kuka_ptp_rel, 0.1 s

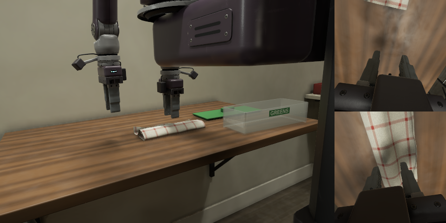R joints -28 51 24 83 -1 20 -62, 434 6 70, 1 0 -100, 100 0 1, 40. L joints 4 33 32 97 0 17 -94, 422 216 123, 0 0 -100, -100 0 0, 40. Torso joints 865. Base. Camera -251 383 250, 86 -45 -22, -47 -88 -4

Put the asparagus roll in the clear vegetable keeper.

R: PTP_REL {A1 -0.12, A2 0.56, A3 0.24, A4 -0.22, A5 -0.02, A6 -0.51, A7 -0.37}
R: GRIP(79.9)
